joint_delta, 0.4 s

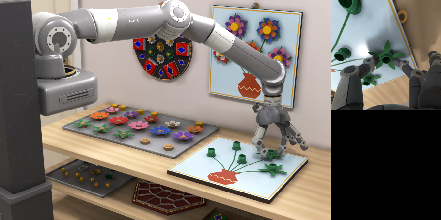R joints 11 83 -33 49 19 64 -33, 717 -328 841, 0 -8 -100, 92 -38 3, 36, tips 0 -31 176, 30 114 165, 0 28 178, -30 114 165. Torso joints 903. Base. Camera -680 -1134 1527, 69 65 -32, 69 -72 1

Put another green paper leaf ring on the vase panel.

R500500500500500500500508t500495500i500500500m500505500r500500500 B500500500
